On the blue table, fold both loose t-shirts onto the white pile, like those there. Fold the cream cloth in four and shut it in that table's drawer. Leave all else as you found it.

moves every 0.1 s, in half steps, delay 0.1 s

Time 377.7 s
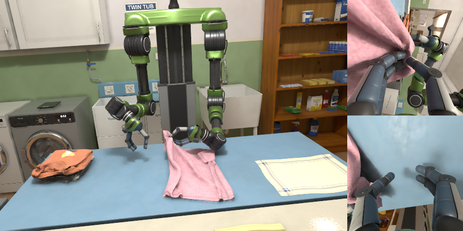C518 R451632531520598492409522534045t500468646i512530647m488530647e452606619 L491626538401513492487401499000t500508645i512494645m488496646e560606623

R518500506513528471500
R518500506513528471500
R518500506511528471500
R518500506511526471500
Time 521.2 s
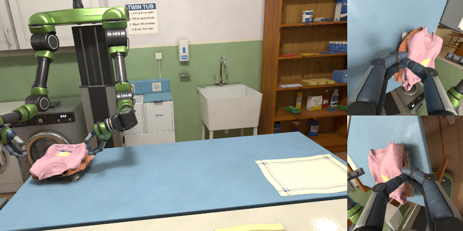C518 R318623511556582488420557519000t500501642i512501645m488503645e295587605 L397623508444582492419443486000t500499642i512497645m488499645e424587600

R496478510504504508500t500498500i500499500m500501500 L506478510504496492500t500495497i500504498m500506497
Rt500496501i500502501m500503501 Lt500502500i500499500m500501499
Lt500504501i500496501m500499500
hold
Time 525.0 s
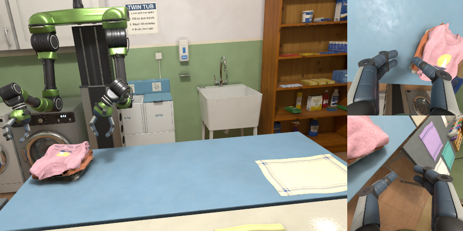C518 R307607520500570429450438439035t500473646i512526647m488525647e304594628 L408610526488597479404483477031t500525645i512477646m488477647e418594620

R496498506479476537500 L504498518496494490500
R496498506479476537500 L504496516496494492500
R496498506479476535500 L506498516496496492500
R496500504479476535500 L504498516498496492500
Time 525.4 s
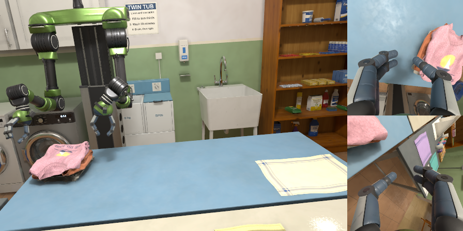C518 R306607520497561421472424442035t500473646i512526647m488525647e305595634 L409609528493597477404487474031t500525645i512477646m488477647e418594623

R498500504481480530500 L504498516498496492500
R498500504485482526500 L502498512498496494500
R498500504488486520500 L502498510498498494500
R500500502490490514500 L500500508
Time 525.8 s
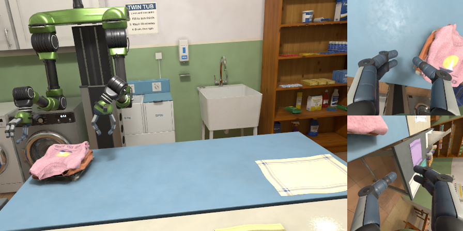C518 R306607520497553415492415448035t500473646i512526647m488525647e305595639 L410609530498597475404491472031t500525645i512477646m488477647e417595626

R500500502
hold
hold
hold
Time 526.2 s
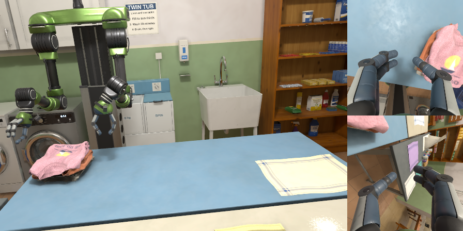C518 R306607520497550413498413450035t500473646i512526647m488525647e305595641 L410609531499597475404492472031t500525645i512477646m488477647e417595626

hold
B496503501
B489507502
B481512504
B473517506
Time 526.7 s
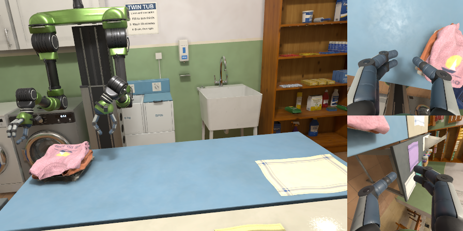C518 R308608522498550413498413450035t500473646i512526647m488525647e308595645 L412610533499597475404492472031t500525645i512477646m488477647e420595631

B466522507
B460526508
R502498502500500502500 B454529509
R502498500 B450532510
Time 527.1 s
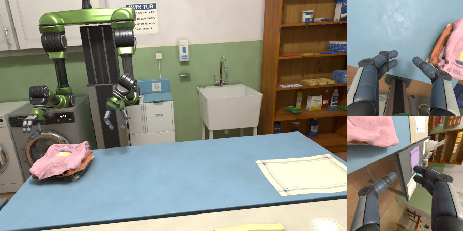C518 R322607537500550413499413450035t500473646i512526647m488525647e320595660 L426609550500597475405492470031t500525645i512477646m488477647e432595649

R500498502 B446534511
B443535512
L502498504 B441536512
B441537512
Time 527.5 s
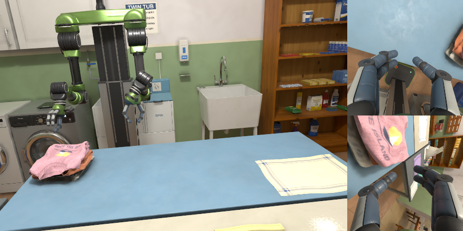C518 R342607559502550413501413450035t500473646i512526647m488525647e336595682 L446609575500597475406492467031t500525645i512477646m488477647e449595675

B442537512
B444536512
B447534512
B450531511
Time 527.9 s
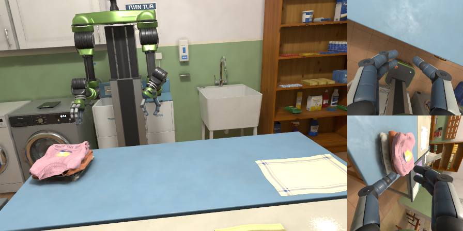C518 R363607583505550413503413450035t500473646i512526647m488525647e352595705 L466609603501597475407492463031t500525645i512477646m488477647e465595702

B455528509
B460525508
B467521507
B474517505
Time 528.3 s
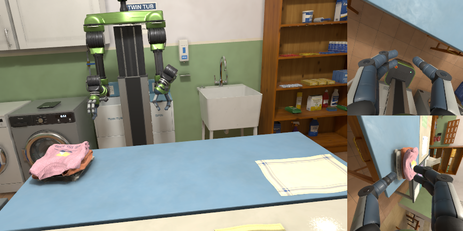C518 R377607601508550414505413451035t500473646i512526647m488525647e362595722 L480609625502597475408492461031t500525645i512477646m488477647e475595722

B482512504
B490507502
hold
hold
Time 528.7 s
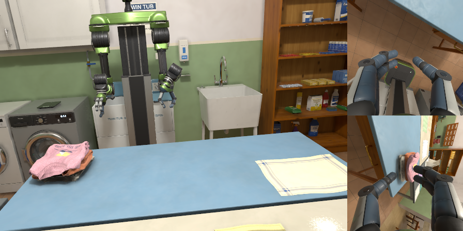C518 R383606608508550414505413451035t500473646i512526647m488525647e366595727 L485609633502597475409491460031t500525645i512477646m488477647e479595727

hold
hold
hold
hold
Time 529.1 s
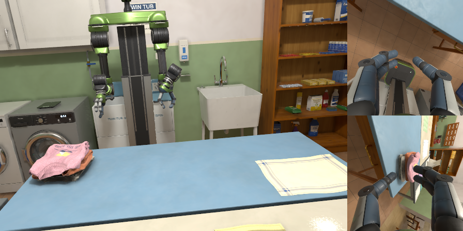C518 R382607607509550414505413450035t500473646i512526647m488525647e366595727 L484609631502597475409492460031t500525645i512477646m488477647e478595727

hold
hold
hold
R497512506
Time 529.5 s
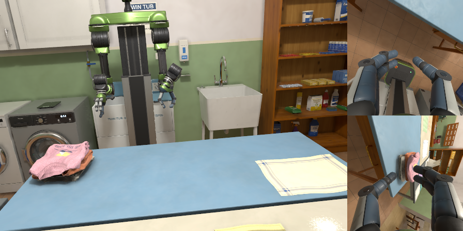C518 R382607608509550414505413450035t500473646i512526647m488525647e366595727 L485609632502597475409492460031t500525645i512477646m488477647e478595727

R498528514
R498550522
R497566526
R495580524500502500500
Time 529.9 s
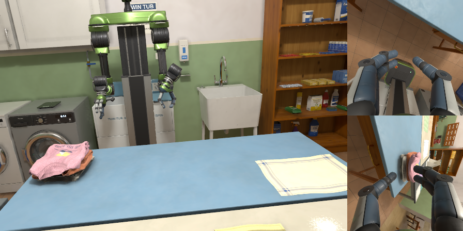C518 R382612609508550414505413450035t500473646i512526647m488525647e365595731 L485609632502597475409492460031t500525645i512477646m488477647e478595727

R496584522
R496588518
R498590516
R499590512
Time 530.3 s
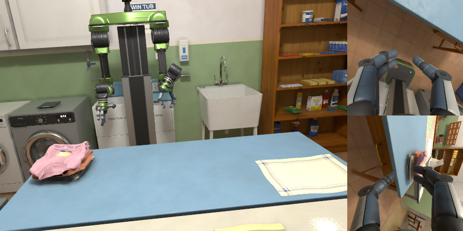C518 R381626612508550414505413450035t500473646i512526647m488525647e364595737 L485609632502597475409492460031t500525645i512477646m488477647e478595727

R499590508
R499588506
R498588502500502500500
R498588496
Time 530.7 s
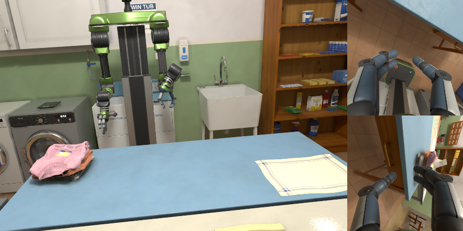C518 R381640613508550414505413450035t500473646i512526647m488525647e364595738 L485609632502597475409492460031t500525645i512477646m488477647e478595727

R501588488
R502586480
R503582476
R501572474
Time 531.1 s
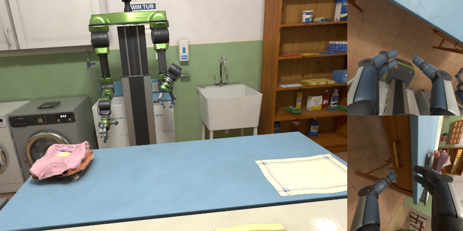C518 R381654611507550413504413451035t500473646i512526647m488525647e365595733 L485609632502597475409492460031t500525645i512477646m488477647e478595727

R501560476
R502544482
R502532486
hold
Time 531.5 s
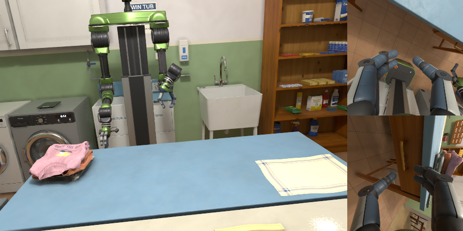C518 R382664607507550413504413451035t500473646i512526647m488525647e366595728 L485609632502597475409492460031t500525645i512477646m488477647e478595727

R500510498
hold
hold
hold
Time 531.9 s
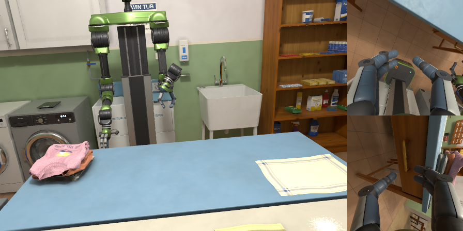C518 R382666606507550414504413450035t500473646i512526647m488525647e366595727 L485609632502597475409492460031t500525645i512477646m488477647e478595727

R503504494496500500500t500505500i500495500m500496500
R504510486494500499500t500507498i500494499m500495499
R509520475488500499500t500503500i500496500m500497500
R512526467484498498500t500508497i500494498m500494498
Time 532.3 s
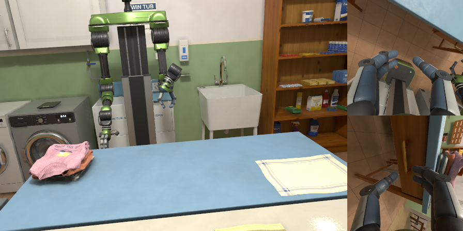C518 R383668603507546412504411454026t500478645i512521647m488522646e366595725 L485609632502597475409492460031t500525645i512477646m488477647e478595727

R512532463480498498500t500514495i500489496m500488496
R513532459480500498500t500499500i500501500m500500501
R512530465482500498500t500495502
R511524469484500498500i500506502m500506502
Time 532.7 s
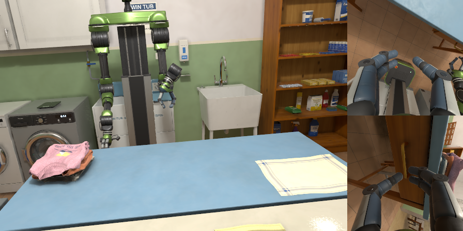C518 R384673597508538408503407463019t500482644i512518646m488518646e367595718 L485609632502597475409492460031t500525645i512477646m488477647e478595727

R508518479488500499500i500503501
R506514485490500499500
hold
hold
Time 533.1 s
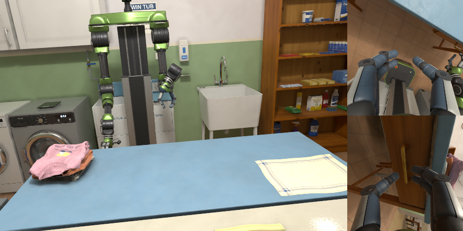C518 R386675594508532406503405468025t500479645i512521646m488521646e368594713 L485609632502597475409492460031t500525645i512477646m488477647e478595727

hold
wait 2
R500500500
R500500496
R501502492
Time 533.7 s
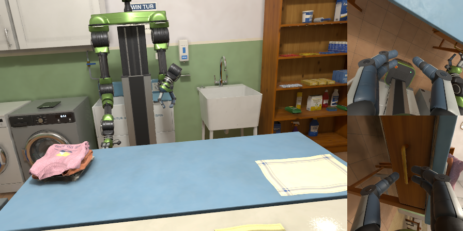C518 R386675594508532405502405469025t500479645i512521646m488521646e368594712 L485609632502597475409492460031t500525645i512477646m488477647e478595727

R501502488
R501502488
R501504488
R501504488
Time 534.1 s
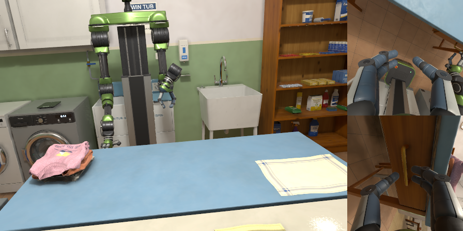C518 R386676592508532405502405469025t500479645i512521646m488521646e369593709 L485609632502597475409492460031t500525645i512477646m488477647e478595727

R502502486
R499504488
R499504488
R501504488
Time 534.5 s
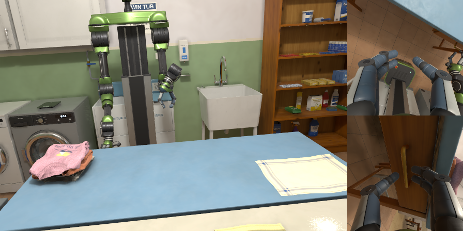C518 R386677589508531405502405469025t500479645i512521646m488521646e369592706 L485609632502597475409492460031t500525645i512477646m488477647e478595727

R502502486
R501504488
R502502486
R501504488
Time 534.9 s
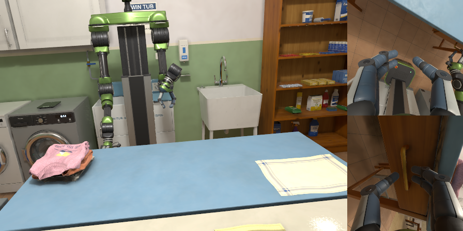C518 R386678587508531405502405469025t500479645i512521646m488521646e370591702 L485609632502597475409492460031t500525645i512477646m488477647e478595728

R501502488
R501502488
R499502490
R499502492
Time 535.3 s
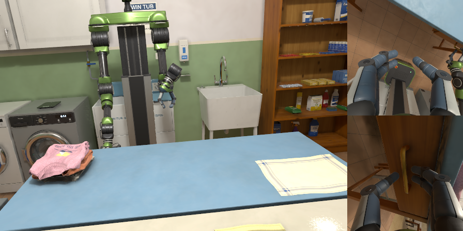C518 R387678585508531405502405469025t500478645i512521646m488521646e371590699 L485609632502597475409492460031t500525645i512477646m488477647e478595728

hold
R500498498
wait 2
Rt500504500i500495500m500496500
hold
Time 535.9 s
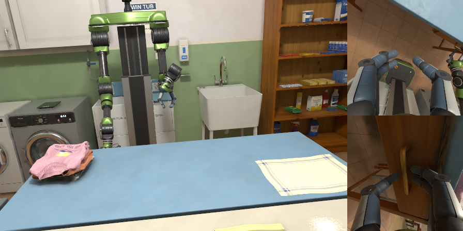C518 R387679584508532405502405469025t500479645i512521646m488521646e371590697 L485609632502597475409492460031t500525645i512477646m488477647e478595728

Rt500504500m500496500
Rt500504500i500495500m500496500
Rt500504500i500495500m500496500
Rt500504500m500496500
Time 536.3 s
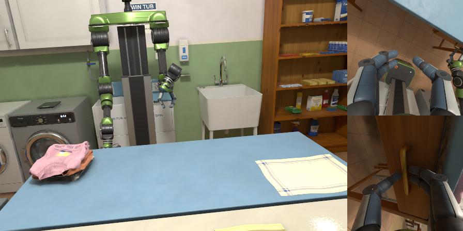C518 R387679584508532405502405469015t500484645i512515646m488516646e371590697 L485609632502597475409492460031t500525645i512477646m488477647e478595728

Rt500504500i500495500m500496500
Rt500504500i500495500m500496500
Rt500504500i500495500m500496500
Rt500499500i500500499m500495500
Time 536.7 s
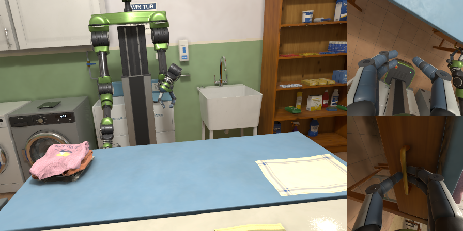C518 R387679584508532405502405469007t500487646i512511647m488511647e371590697 L485609632502597475409492460031t500525645i512477646m488477647e478595728

Rt500506497i500494497m500495498
Rt500516492i500486494m500488495
Rt500525486i500480490m500482490
Rt500525486i500479490m500481490
hold
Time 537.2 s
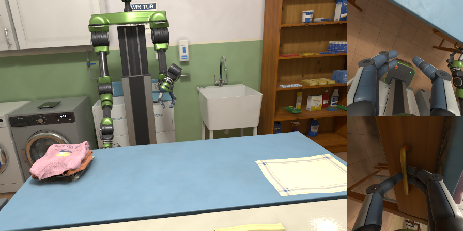C518 R387679584508532405502405469003t500489644i512510646m488510646e371590697 L485609632502597475409492460031t500525645i512477646m488477647e478595728

L500498504
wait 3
R499498508
R499498512
R498498516
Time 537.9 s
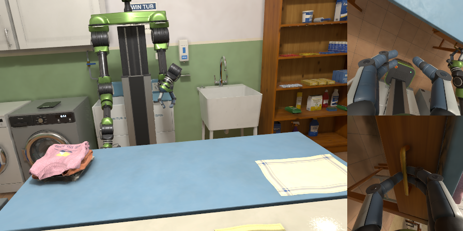C518 R387679584508531405502405469003t500489644i512509646m488510646e371590698 L485609632502597475409492460031t500525645i512477646m488477647e478595728

R498498520
R498498520
R498498520
R498498520
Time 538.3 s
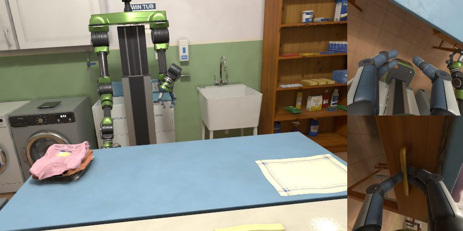C518 R386679586508531405502405469003t500489644i512509646m488510646e370591701 L485609632502597475409492460031t500525645i512477646m488477647e478595728

R498498520
R498498520
R498498520
R498498522
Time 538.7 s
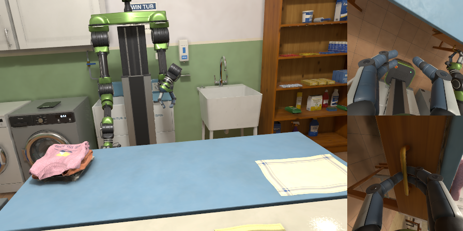C518 R386679589508532405502405469003t500490644i512509646m488510646e370592704 L485609632502597475409492460031t500525645i512477646m488477647e478595728

R498498520
R498498520
R498498520
R498498520
